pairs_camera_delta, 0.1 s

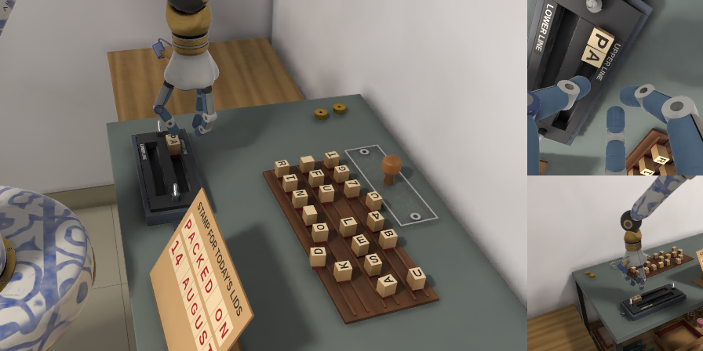R -124 -89 1133, -3 81 59, 97 -12 21, 25, tips 0 -34 147, 12 7 147, -11 7 146. Base. Camera 1499, 3 -80 -61

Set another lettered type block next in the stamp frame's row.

position x=+50 y=+9 z=-23 rotation rx=-0.5 ry=+10.6 rz=+8.1 grip=+1 thumb thumb_x=+0 thumb_y=-1 thumb_z=+0 index index_x=+0 index_y=+0 index_z=+0 middle middle_x=+0 middle_y=+1 middle_z=+0 | base forward=+0 left=+0 turn_left=+0.0
